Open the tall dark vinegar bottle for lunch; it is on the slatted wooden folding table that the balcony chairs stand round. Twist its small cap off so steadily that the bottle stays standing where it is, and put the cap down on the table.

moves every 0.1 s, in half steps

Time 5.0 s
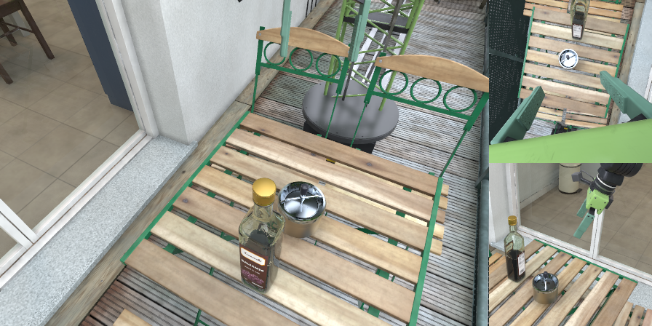C548 R532574371493592461400495506104e568421454

hold
R499500496
R496498490
R490496476503500500500
R484494459506498500493
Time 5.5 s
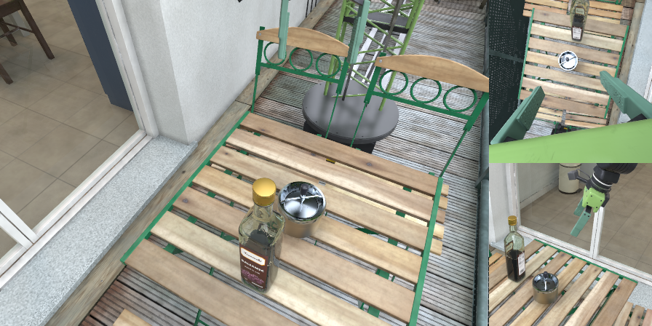C548 R530574367493593463400495506102e568423453

R477492438508498500500
R468490421510498498500
R462490410514498497492
R458492403517498497500
R459494402518498498492
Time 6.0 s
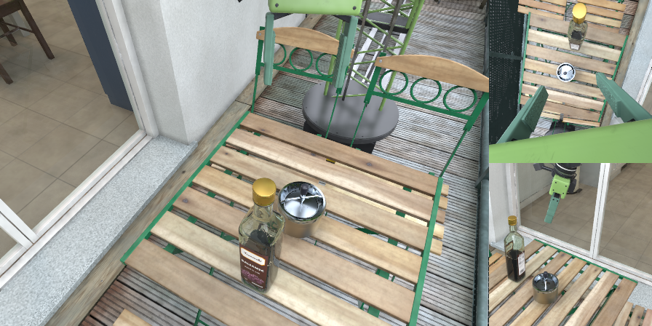C548 R521571345496597475400497503087e565436443

R461498406517500500500
R463502414516500498493
R466508423514500497500
R471514430514500497492
R475518437513500498500
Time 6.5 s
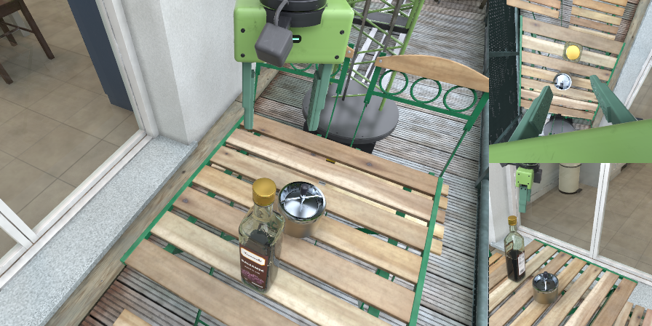C548 R512573323498600491400498503067e561465428

R479522444510500498492
R482526455508500497500
R485528463508500497500
R488526472507500498500
R494522480506500500500
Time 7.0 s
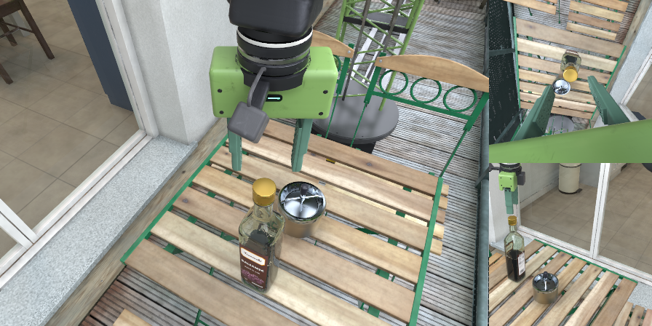C548 R508579313500600499400500504060e557498418

R497514489
R500510494
hold
R500502500
hold
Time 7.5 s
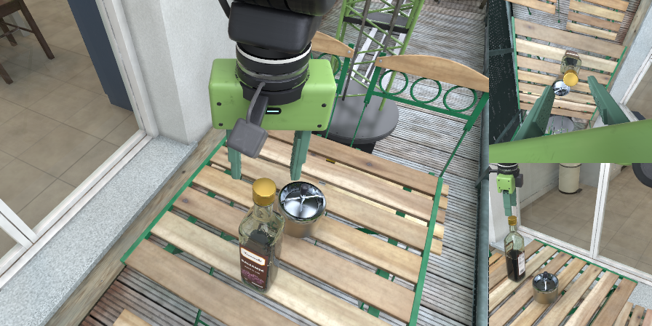C548 R507581312500600500400500503060e557507416

hold
R500510500500500500497
R501524501500500500493
R500536503
R500540503500500500496
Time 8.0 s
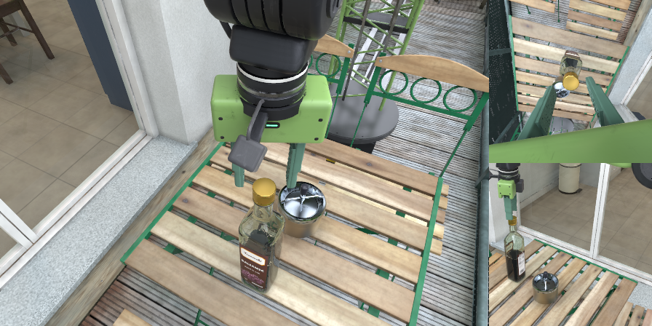C548 R507586313500600500400500503051e557508416

R500538500
R501532499500500500496
R500520500
R500512500500500500460
R500506500500500500460
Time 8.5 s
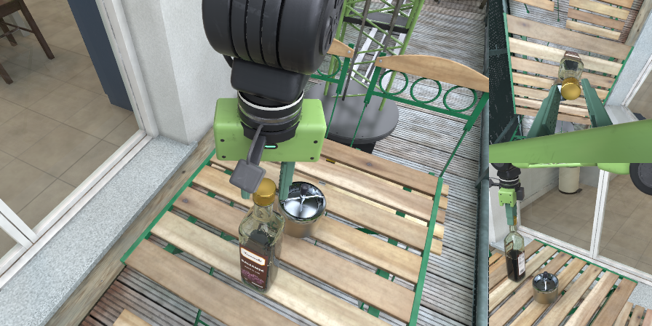C548 R508593313500600500400500503032e557511416

R500502500500500500462
hold
hold
hold
hold
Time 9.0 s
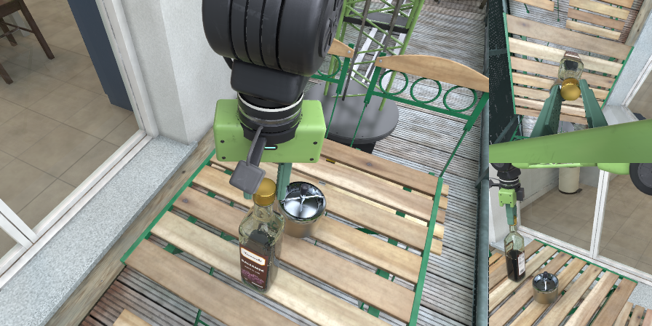C548 R507593313500600500400500503031e557511416

hold
R500506500
R500516500
R500528500
R500540500
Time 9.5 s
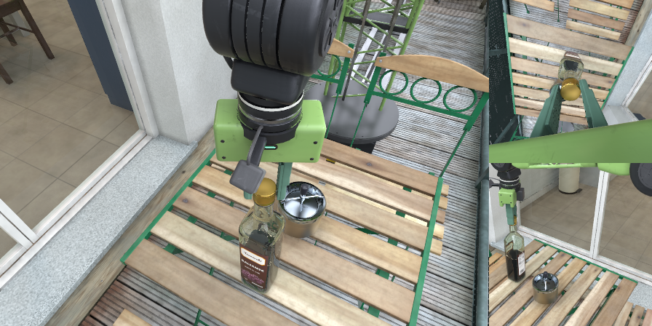C548 R508593313500600500400500503031e557512416

R500546500500498500500
R500546500501494499500
R500546500501486499500
R500546500503472500500
R501546501503458500500
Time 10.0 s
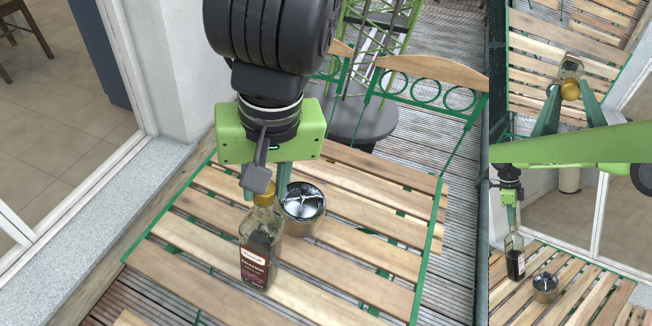C548 R507593312500600499401499490031e557513416

R501546501503448500500
R500546500501444499500
R500546500503446500500
R500546500503454500500
R501546501501474499500
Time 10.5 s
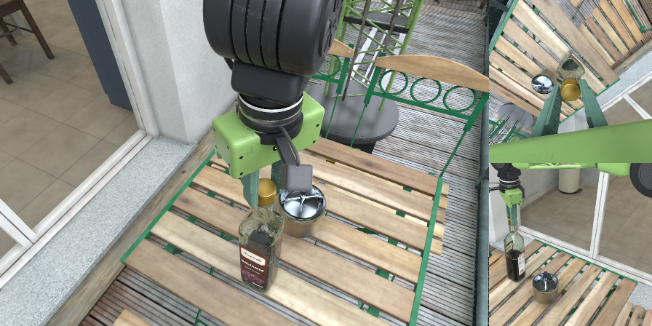C548 R508593313500600499414499448031e557513416

hold
R500546500503498500500
R500546500
hold
R499512499500492500500
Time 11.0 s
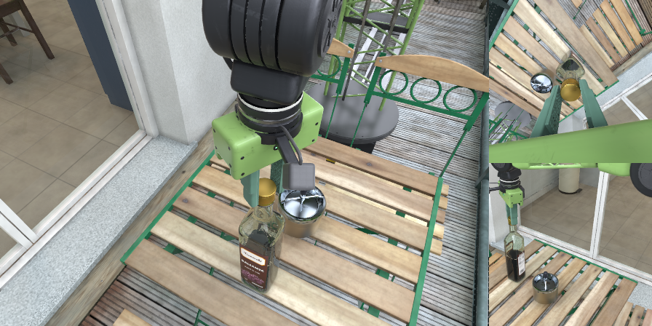C548 R508593313500600499415499447031e557513416

R499528499503472500500
R501542501503450500500
R501540501501434501500
R501536501501424501500
R500530500503418500500
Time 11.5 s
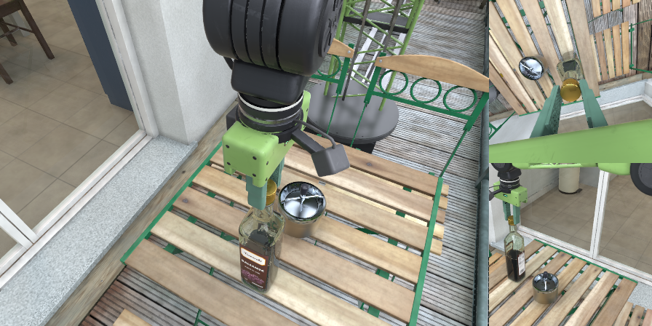C548 R508593313500600499455499411031e557512416

R499524501503418500500
R500518500501418501500
R500514500501418501500
R500512500501418501500
R499512501500418500500
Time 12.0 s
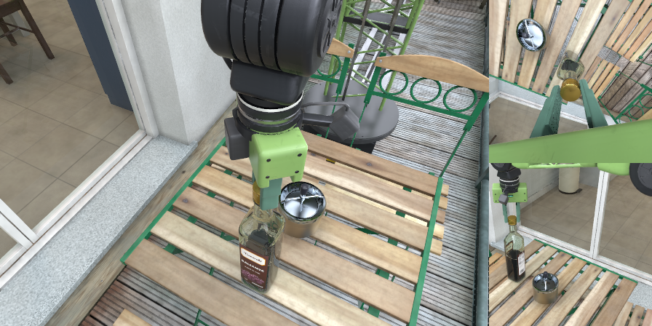C548 R508593313500600500528500404031e557512416

R500512500500418500500
R499512499501420501500
R500512500500420503500
R500512500499418501500
R500512500501418501500
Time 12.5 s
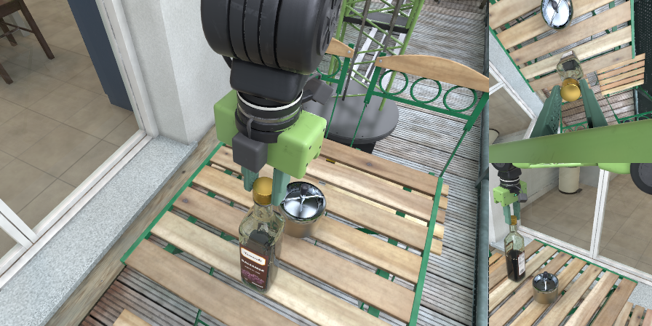C548 R508593313500600500586499449031e556511416

R499512499501418501500
R499512499500418500500
R499512499499418501500
R499512499500418503500
R500512500500418503500
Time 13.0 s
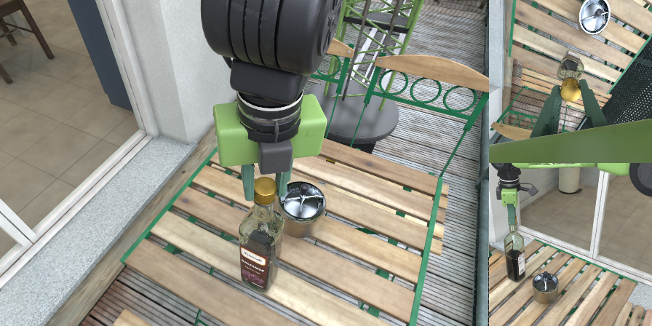C548 R508593313500600500598500522031e557512416

R499512499500420500500
R499512499500420500500
R500512497499418501500
R501512499499418501500
R500512497499418501500
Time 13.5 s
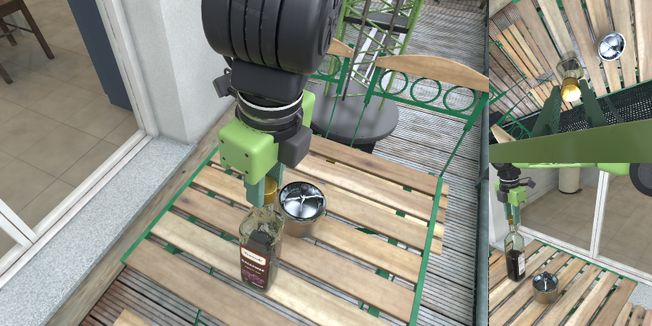C548 R508593313500600500556500583031e557512416

R500512497500418500500
R500512497500418500500
R499512499497418500500
R500512500497420500500
R501512499499424499500
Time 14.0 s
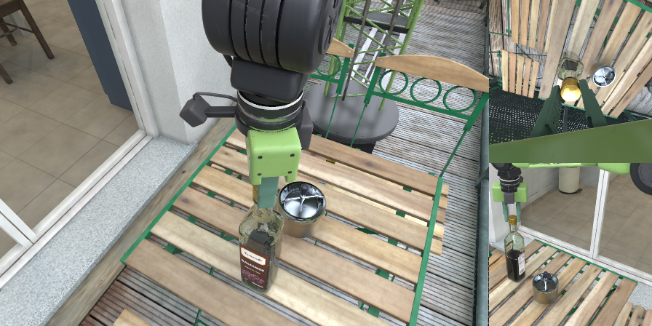C548 R508592313500600500485500599031e557512416

R500510497500428500500
R500504500500438500500
R501494499500452500500
R500480500500472500500
R500468500
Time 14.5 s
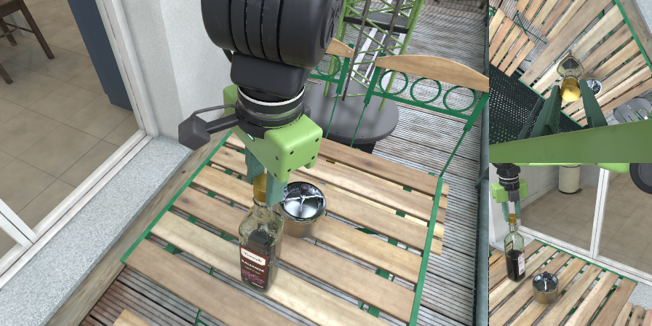C548 R508590313500600500446500584031e557511416

R500468500
R500480500
R500490500
hold
hold
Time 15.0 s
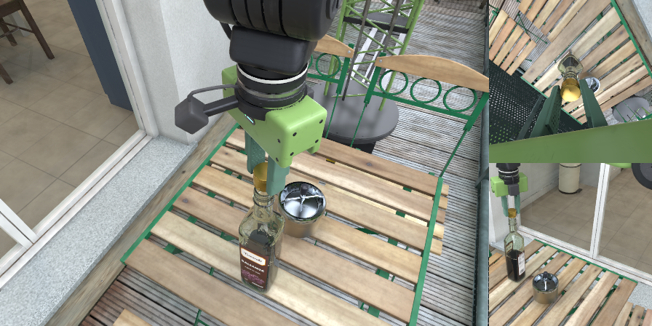C548 R508586313500600500446500584031e557508416

hold
hold
R493498510
R483496523500502500500
R470492546500504500500
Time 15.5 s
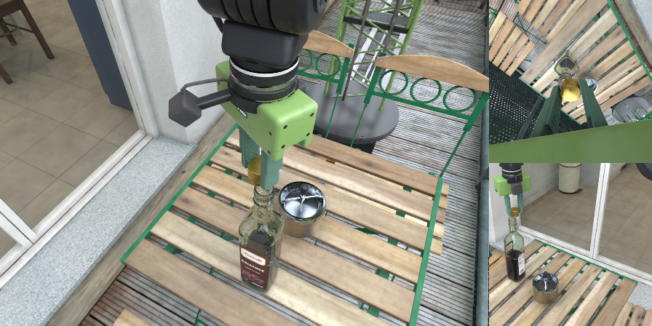C548 R505585316500600500447500585031e556503417

R457498564500506500500
R445508583500506500500
R438526593500506500500
R442556588500506500500
R449582576500506500500
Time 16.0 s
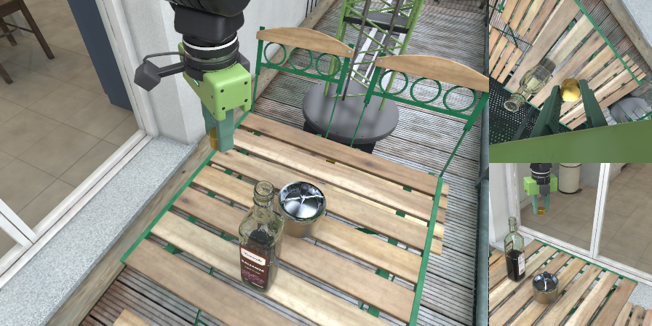C548 R490593338500600500452500587031e546483428

R461602557500506500500
R474614541500506500500
R481620529500506500500
R486626520500506500500
R490624513500506500500
